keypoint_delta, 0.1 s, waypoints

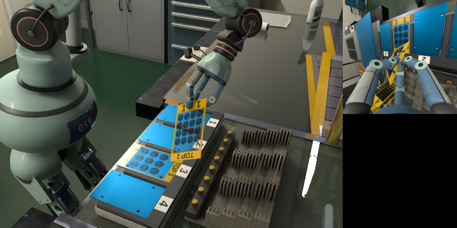R 60 471 728, -51 75 -41, 69 64 32, 0, tips 0 -8 146, 5 4 146, -6 4 146. Base. Camera 1428, 0 57 82, 100 -1 0

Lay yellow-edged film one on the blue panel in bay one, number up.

R432570640543425402538453413t500516491i480487485m520488485 B500500500
